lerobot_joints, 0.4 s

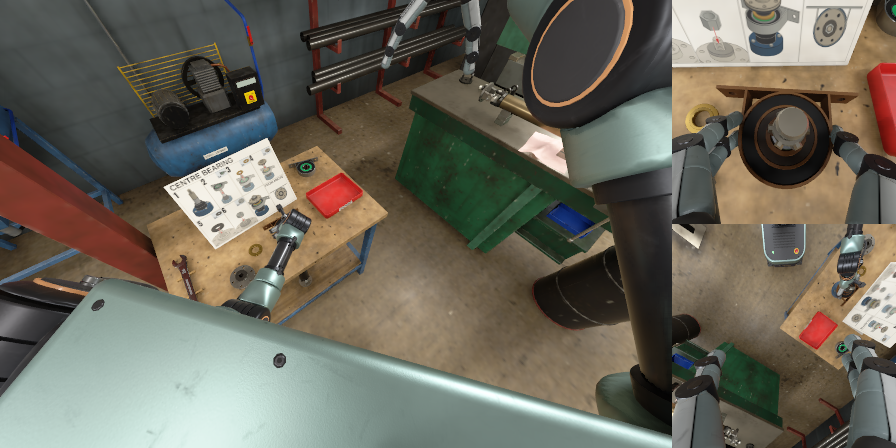R joints 112 -19 5 8 -116 -69, 622 -29 674, 0 0 -100, 0 100 0, 126, tips 0 -75 146, 12 74 147, -12 74 147. L joints 8 -2 76 -32 -63 150, 543 332 90, 37 45 -81, 77 -64 -1, 91, tips 0 57 146, 12 -52 147, -12 -52 147. Torso joints 929. Base. Camera 123 18 857, 52 13 -84, 24 -97 0
{"right_j1.pos": 112.3, "right_j2.pos": -19.1, "right_j3.pos": 4.7, "right_j4.pos": 7.8, "right_j5.pos": -115.7, "right_j6.pos": -68.9, "right_grip.pos": 100, "right_thumb_x.pos": 0.0, "right_thumb_y.pos": -74.9, "right_thumb_z.pos": 145.6, "right_index_x.pos": 11.5, "right_index_y.pos": 73.6, "right_index_z.pos": 146.7, "right_middle_x.pos": -11.5, "right_middle_y.pos": 73.6, "right_middle_z.pos": 146.7, "left_j1.pos": 7.7, "left_j2.pos": -1.7, "left_j3.pos": 76.2, "left_j4.pos": -32.4, "left_j5.pos": -63.1, "left_j6.pos": 149.8, "left_grip.pos": 73, "left_thumb_x.pos": 0.0, "left_thumb_y.pos": 56.7, "left_thumb_z.pos": 145.7, "left_index_x.pos": 11.5, "left_index_y.pos": -51.8, "left_index_z.pos": 146.8, "left_middle_x.pos": -11.5, "left_middle_y.pos": -51.9, "left_middle_z.pos": 146.8, "t1.pos": 928.6, "forward.pos": 0.0, "left.pos": 0.0, "turn_left.pos": 0.0}

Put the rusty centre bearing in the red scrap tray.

{"right_j1.pos": 113.4, "right_j2.pos": -19.1, "right_j3.pos": 2.7, "right_j4.pos": 8.1, "right_j5.pos": -114.7, "right_j6.pos": -69.0, "right_grip.pos": 100, "right_thumb_x.pos": 0.0, "right_thumb_y.pos": -74.9, "right_thumb_z.pos": 145.6, "right_index_x.pos": 11.5, "right_index_y.pos": 73.6, "right_index_z.pos": 146.8, "right_middle_x.pos": -11.5, "right_middle_y.pos": 73.6, "right_middle_z.pos": 146.8, "left_j1.pos": 6.6, "left_j2.pos": -1.8, "left_j3.pos": 83.2, "left_j4.pos": -31.2, "left_j5.pos": -67.8, "left_j6.pos": 146.5, "left_grip.pos": 61, "left_thumb_x.pos": 0.0, "left_thumb_y.pos": 20.9, "left_thumb_z.pos": 142.5, "left_index_x.pos": 11.5, "left_index_y.pos": -21.4, "left_index_z.pos": 143.8, "left_middle_x.pos": -11.5, "left_middle_y.pos": -21.8, "left_middle_z.pos": 143.8, "t1.pos": 928.8, "forward.pos": -0.1, "left.pos": 0.2, "turn_left.pos": 0.0}
